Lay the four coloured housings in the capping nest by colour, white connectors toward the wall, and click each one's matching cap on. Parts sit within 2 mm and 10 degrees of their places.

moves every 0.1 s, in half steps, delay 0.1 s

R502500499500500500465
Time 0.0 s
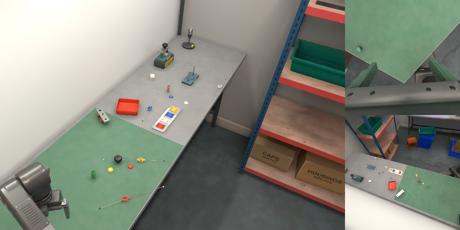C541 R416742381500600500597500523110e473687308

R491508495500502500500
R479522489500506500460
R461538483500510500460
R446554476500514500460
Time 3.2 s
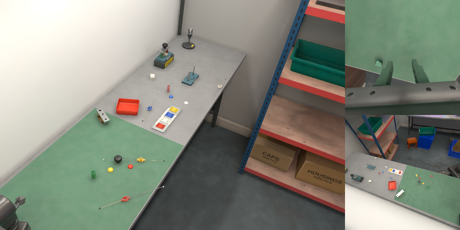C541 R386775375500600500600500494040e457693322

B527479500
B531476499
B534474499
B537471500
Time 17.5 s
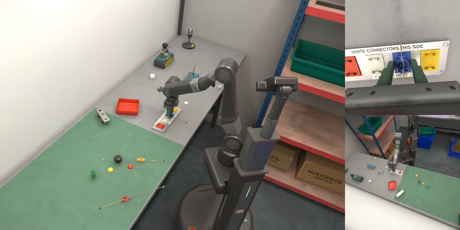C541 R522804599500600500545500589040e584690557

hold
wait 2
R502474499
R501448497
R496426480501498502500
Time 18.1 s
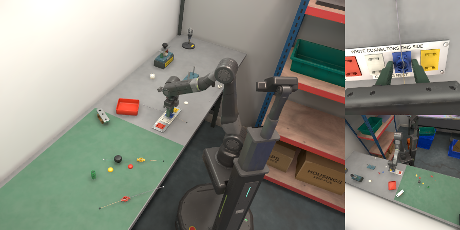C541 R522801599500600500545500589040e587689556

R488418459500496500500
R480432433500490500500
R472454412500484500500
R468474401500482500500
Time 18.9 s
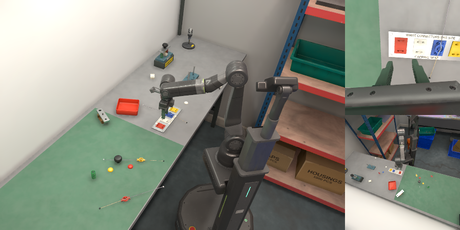C541 R512783566500600501528500596040e594687545

R465500395498480501500
R466502397500480500500
R468500397500482500500
R467500395498482501500
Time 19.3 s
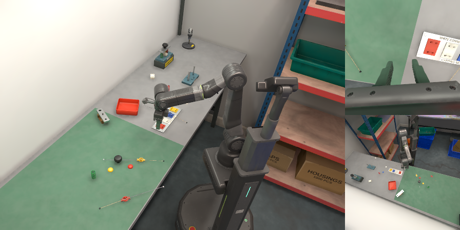C541 R505783547500600501516499599040e590688541

R468500397498482501500
R466500397498482501500
R466500397498482501500
R466500397498482501500
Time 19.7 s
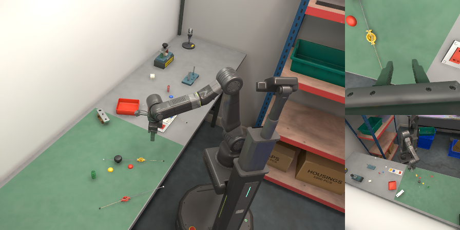C541 R498783524500600501502499600040e583690534

R468500397498482501500
R468498397498482501500
R466498397500482500500
R466500397500482500500
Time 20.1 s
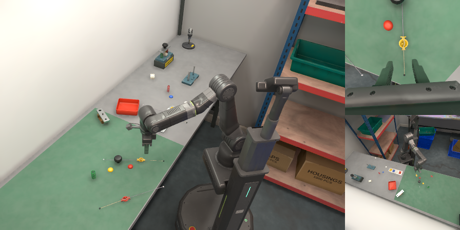C541 R490783501500600500489500599040e575695525

R466500397498482501500
R467498399498482501500
R467498399498482501500
R466502397498480501500
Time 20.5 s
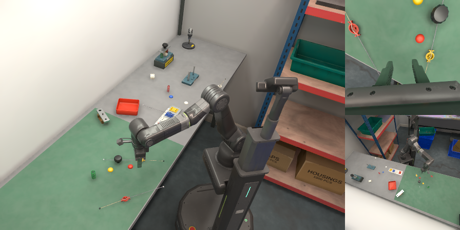C541 R482783476500600501474499597040e564704510

R467506399498480501500
R468518401500482500500
R470532407500484500500
R477548425498488501500
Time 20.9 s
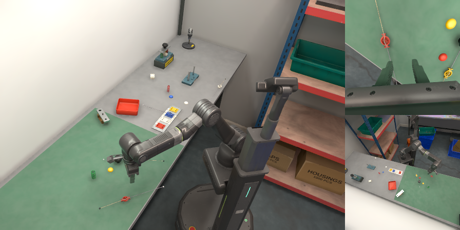C541 R476785457500600501462499593040e557714499

R485556450498492501500
R492552475
R497540493
R501520502
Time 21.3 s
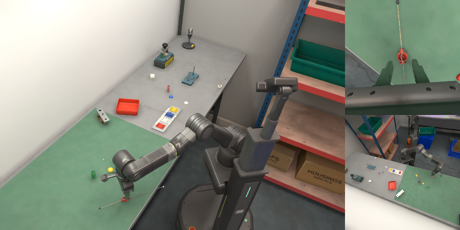C541 R472797444500600501456500590040e551725490

hold
hold
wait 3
R500498504
hold
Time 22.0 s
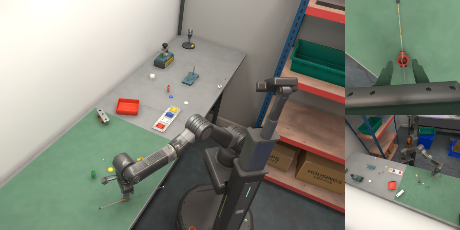C541 R471799444500600500457500590040e551725490

hold
hold
R504516505
R507530506
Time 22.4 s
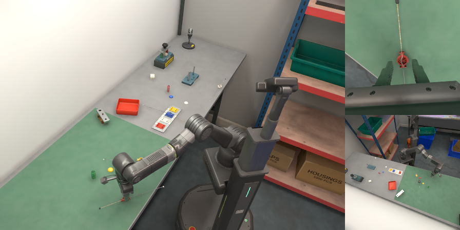C541 R471799444500600500457500590040e551725490

R506532504
R503524501
R503514501
hold
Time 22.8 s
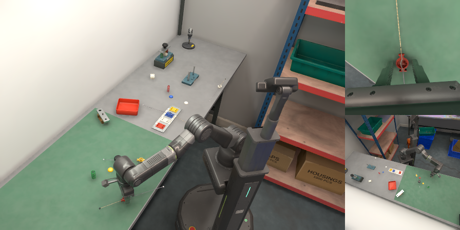C541 R472806445500600500457500590040e551726490

hold
R501498504500500500460
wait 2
R501498502
hold
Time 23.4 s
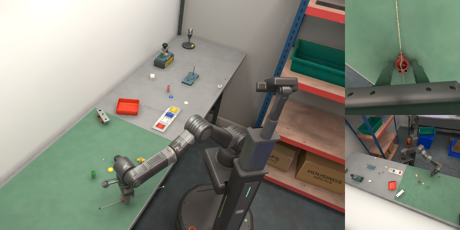C541 R472806445500600500457500590034e551726490

hold
hold
hold
R503474501
R503448501
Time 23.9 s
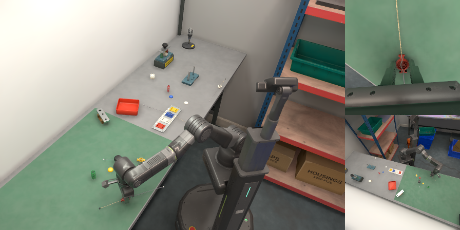C541 R472806445500600500457500590026e551726490

R501420504
R501404504
R502392506
R505392513
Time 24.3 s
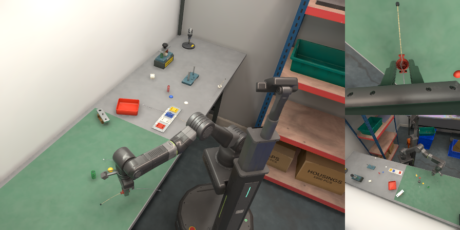C541 R472786445500600500457500590026e553723492

R511400532500496500500
R517412555500488500500
R524432579500470500500
R528454592500452500500
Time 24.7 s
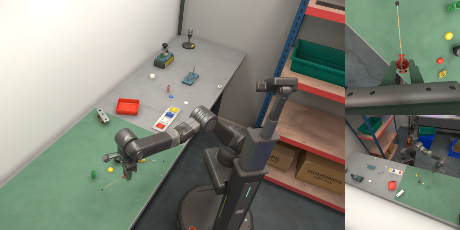C541 R474769453499600500451500587026e555718496

R529474602500444500500
R531486606500442500500
R533494605500442500500
R533498605502442499500
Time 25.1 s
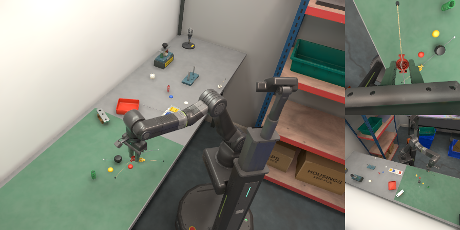C541 R480764474499600499420500560026e565704510

R533498607502442499500
R532498608500442500500
R531498606500442500500
R531498606502442499500
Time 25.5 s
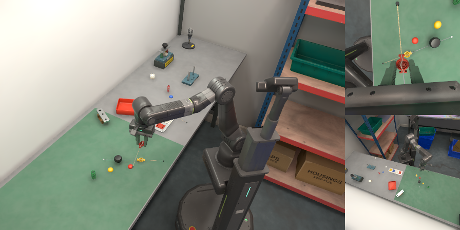C541 R488764499500600499401500516026e576694525

R533498605503442501500
R533498605501442502500
R533498607500442500500
R531500606502442499500
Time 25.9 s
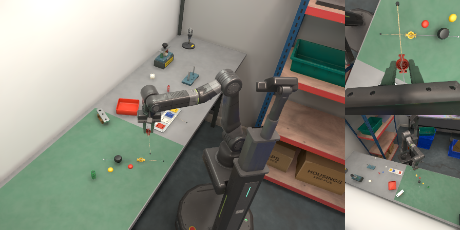C541 R493764519500600499402499479026e583690533

R531500606502442499500
R533498605502442499500
R533500605500442500500
R533502605500442500500
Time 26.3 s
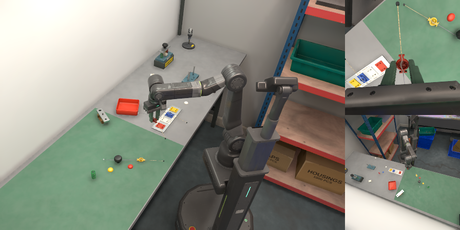C541 R500764541500600499420500440026e590688540

R530512604500442500500
R531524600503444501500
R527546590503454501500
R524564577502468499500
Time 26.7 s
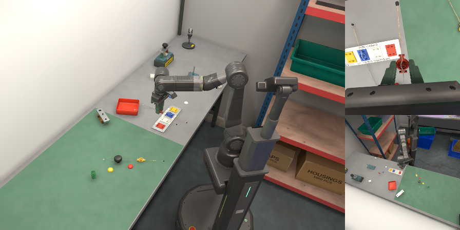C541 R506768563500600500451500413026e594687545

R516584552500484500500
R511596528
R506594510
R503584503
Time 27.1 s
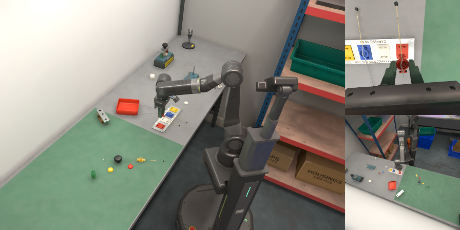C541 R509789573501600499460500408026e587689548

R502564499
R502544499
R503520501
R503506501
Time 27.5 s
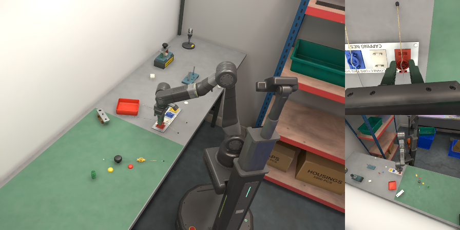C541 R509799573500600500460500408026e583690548

hold
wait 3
R501498497
hold
hold
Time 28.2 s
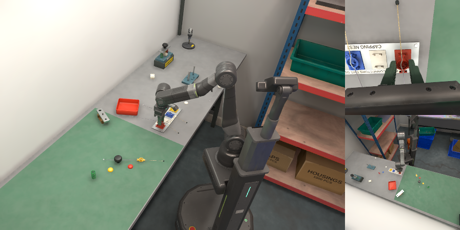C541 R509799573500600500460500408026e583690548

hold
R500502500500506500500
R500506500500510500500
R500514500500508500500
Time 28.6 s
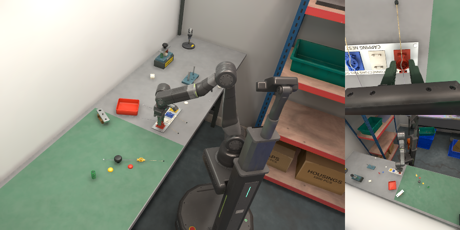C541 R509799572500600500457500410026e582690548

R502518499500504500500
R500518500
R501516502
R503510501
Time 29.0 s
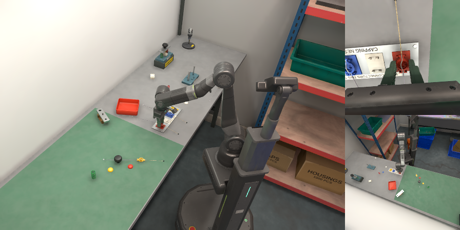C541 R508803572501600500455500411026e580691548

hold
hold
R502502499500500500514
hold
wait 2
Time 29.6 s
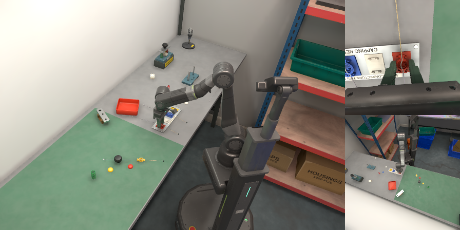C541 R508804572501600500455500411026e579691549

hold
hold
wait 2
R503472501
R504446505500502500500
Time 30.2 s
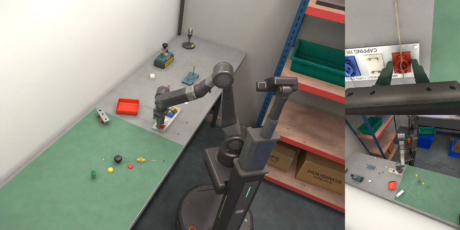C541 R508804572501600500455500411040e579691549

R517424517500506500500
R533418534500510500500
R552432555500520500500
R567456573500528500500
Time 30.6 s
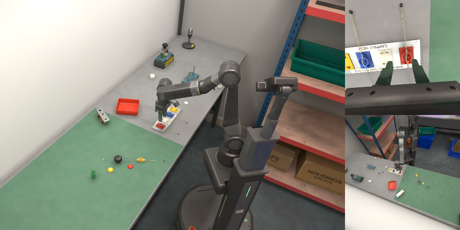C541 R512790576500600500452500413040e589688549

R574478580500532500500
R578488583500534500500
R578496583502534499500
R579500585502534499500
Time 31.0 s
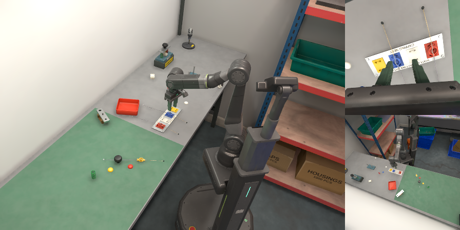C541 R529783595500600499431499428040e601686551

R578500583502534499500
R578500583500534500500
R579500585500534500500
R579500585501534497500
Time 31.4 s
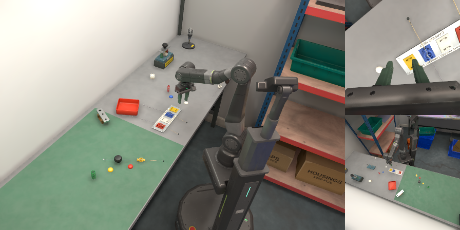C541 R545783612499600499415499448040e604686553

R579500585501534497500
R576502584502534499500
R576502584502532499500
R579500585502532499500
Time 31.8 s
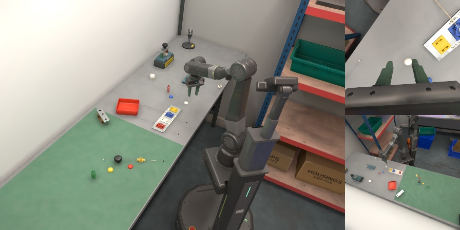C541 R559783628499600499405499468040e604686557

R579500585501534497500
R579500585501534497500
R576500584502534499500
R576500584502534499500
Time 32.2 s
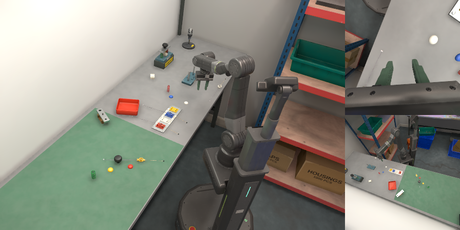C541 R576783646500600499400500492040e603688566

R578500583500534500500
R578502583500534500500
R578502583502532499500
R575506582501532497500
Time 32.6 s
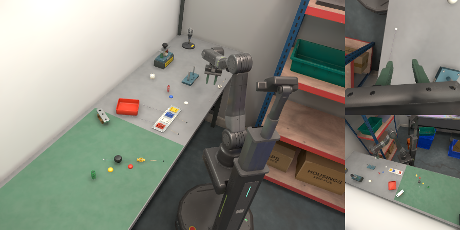C541 R594784667499600499402499520040e605692583

R574516579501534497500
R570530576502532499500
R558548559500524500500
R539558540500514500500
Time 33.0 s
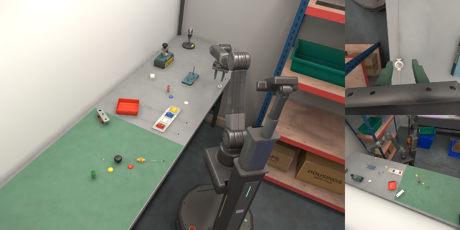C541 R608787682500600499408500540040e607697595

R519554521502506499500
R507542508
R502522499
R499506498
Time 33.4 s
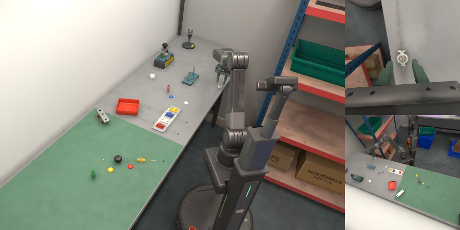C541 R613799688500600499411500546040e608702603

hold
hold
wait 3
R499498496
hold
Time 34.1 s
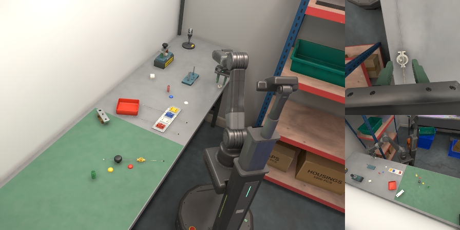C541 R613800688500600500411500546040e608702603

hold
hold
R501516497
R501532497
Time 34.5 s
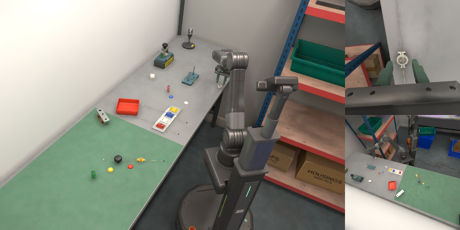C541 R613800688500600500411500546040e608702603

R502536499
R500526500
R499512498
hold
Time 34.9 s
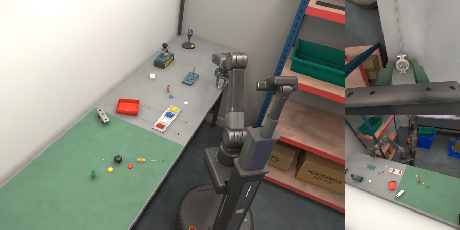C541 R613807688500600500411500546040e608704606

hold
R499500498500500500460
hold
hold
hold
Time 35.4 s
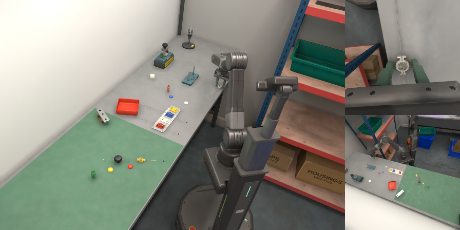C541 R613807688500600500411500546040e608704606

R501498497
hold
hold
hold
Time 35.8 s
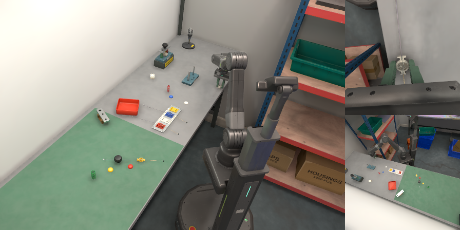C541 R613807688500600500411500546026e608704606

R499474498
R499446498
R499418498
R499402498
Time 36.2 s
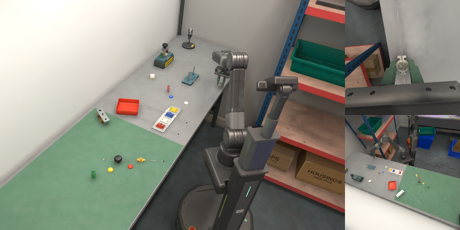C541 R613797688500600500411500546026e608702603

R499392496
R492392490
R477400475500504500500
R462412457500510500500
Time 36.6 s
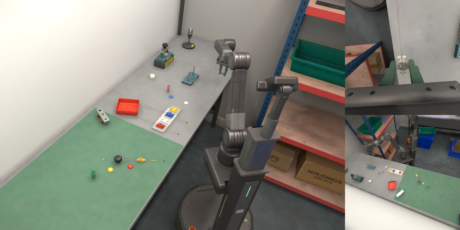C541 R612777687500600500411500546026e609699597

R447432441500520500500
R434454431500530500500
R428476427498536501500
R427488423498538501500
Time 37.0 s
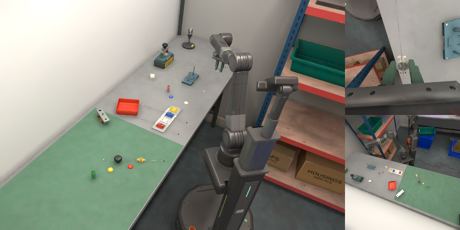C541 R598764672500600500423500564026e606691581

R427496423500538500500
R426498421500538500500
R428500421499538503500
R429500423499538503500
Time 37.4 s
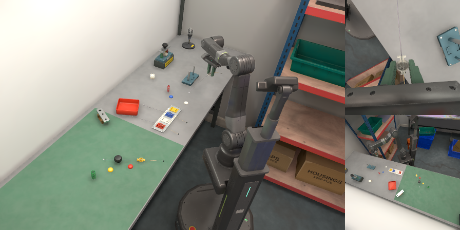C541 R584764658500600500441500581026e605688571

R429498423500538500500
R426498421500538500500
R426498421498540501500
R427500423499540503500
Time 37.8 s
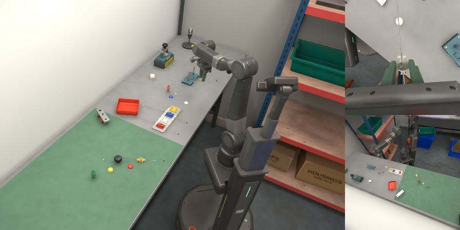C541 R568764641500600501466500594026e606686560

R428500425499538503500
R430498424498538501500
R427498423498538501500
R427500423500538500500
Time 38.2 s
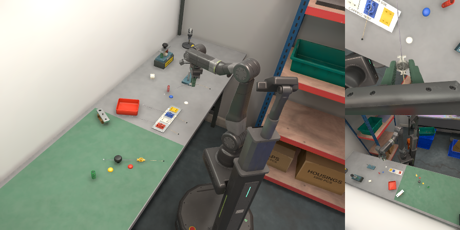C541 R553764625500600500494500600026e607685553

R427500423501538502500
R428500425499538503500
R428500425498538501500
R428502425498538501500
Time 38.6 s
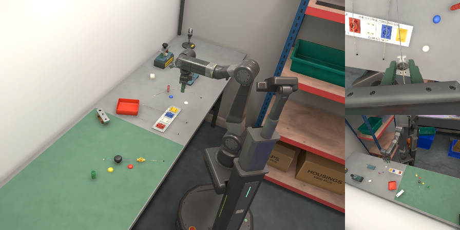C541 R537764608500600500522500598026e607685550

R428512425499538503500
R431524428499538503500
R438546434498530501500
R447568446500520500500
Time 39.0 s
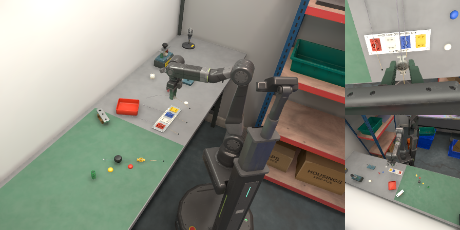C541 R521769591500600500549500587026e600686550

R464588463
R481598479
R493596494499500503500
R500584500
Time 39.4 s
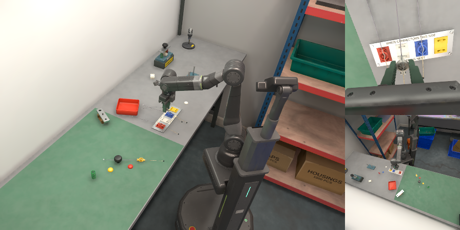C541 R515787585500600501553499585026e592687550

R503564501
R503544501
R503522501
hold
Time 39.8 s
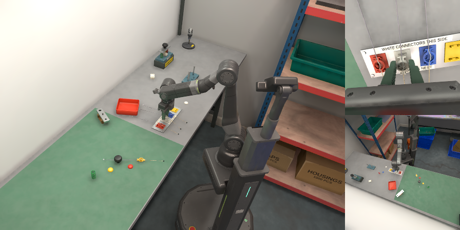C541 R515800585500600500553500585026e585689552

hold
hold
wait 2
R503500501
R503500503
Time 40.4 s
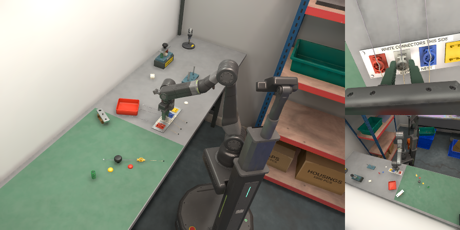C541 R515800586500600500553500585026e585689552

hold
hold
hold
R503500501500494500500
R503504501500488500500
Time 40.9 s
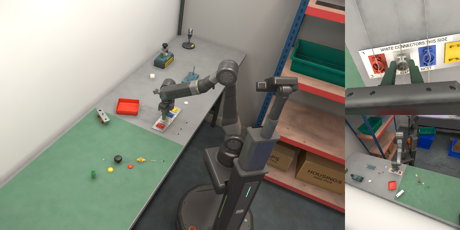C541 R515800586500600500553500585026e585689552

R503510501500488500500
R504516499500492500500
R502520499
R502518499
